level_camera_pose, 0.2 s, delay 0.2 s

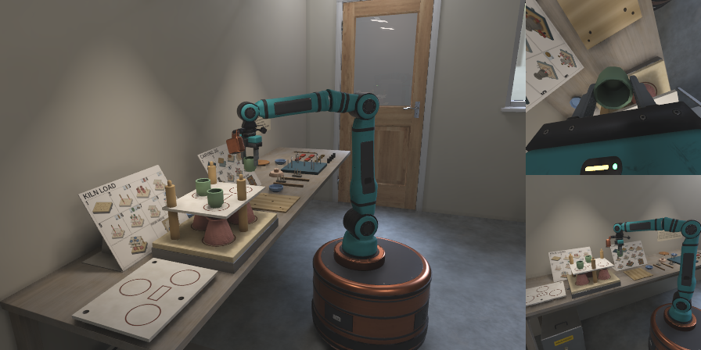R -69 395 1613, 0 100 1, 80 0 -60, 57. Base. Camera 648, -1 27 96, 100 3 0
R483599653500600501580500440057 B500500500

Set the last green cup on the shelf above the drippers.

R478593624500600500574500433047
